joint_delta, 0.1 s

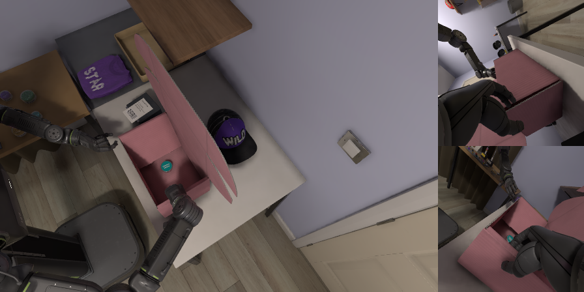R joints 57 46 -63 80 105 -71 -69, 523 -186 146, -1 6 -100, -3 100 6, 10, tips 12 26 105, 19 50 105, 6 49 106, -9 35 50, -18 34 45. L joints -12 58 -35 125 109 11 -148, 423 166 132, 96 0 -28, -3 100 -8, 34, tips 13 -16 105, 20 -63 105, 5 -63 105, -8 -34 56, -17 -33 50. Torso joints 775. Base. Camera 532 -481 1169, 22 35 -91, 85 -52 0

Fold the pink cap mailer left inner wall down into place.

R500500500501500500500490t500504499i500499500m500496498r500499501l500499501 L509478504484472490499499t500500500i500500501m500500500r500500500l500500501 B500500500
